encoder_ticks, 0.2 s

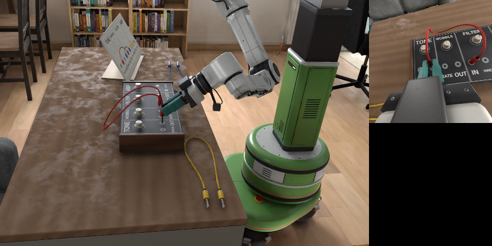R joints -135 39 72 101 -79 -75 50, 570 423 110, 78 0 -62, 0 -100 0, 13. Torso joints 408. Base. Camera 667 1435 655, -13 -85 -50, -99 12 6
517,2494,2870,3192,1148,1193,2616,13,408,0,0,2048

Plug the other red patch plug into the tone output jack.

516,2493,2870,3192,1149,1193,2616,0,408,0,0,2048
